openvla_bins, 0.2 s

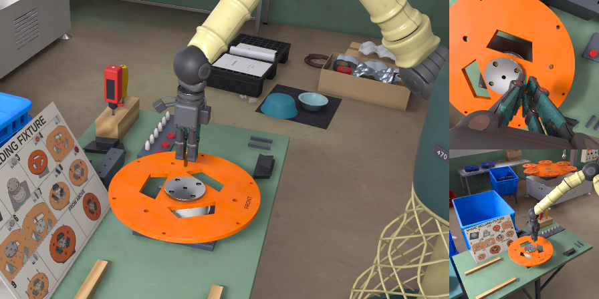R -93 7 1433, -9 85 51, 19 -49 85, 6. Base. Camera 911, 9 -86 -51

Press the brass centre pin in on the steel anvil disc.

131 144 108 128 128 128 0 128 128 128
